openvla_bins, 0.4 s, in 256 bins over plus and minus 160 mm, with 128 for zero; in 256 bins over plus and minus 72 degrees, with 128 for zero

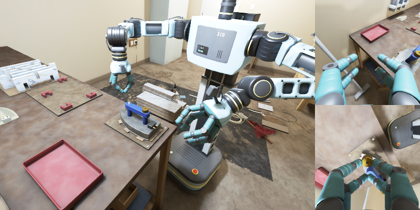R -156 -68 695, -1 88 47, 93 -16 33, 19, tips 19 -18 130, 19 18 130, -19 6 127, -19 -5 127. L 85 75 450, -82 55 13, -26 -56 79, 44, tips 19 30 131, 19 -30 131, -19 -30 131, -19 30 131. Base. Camera 491, 5 -82 -57

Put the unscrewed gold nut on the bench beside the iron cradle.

100 130 172 124 191 171 11 128 128 128 128 128 128 128 128 128 128 128 128 128 128 128 128 128 128 100 128 128 128 128 128 128 128 128 128 128 128 128 128 128 128
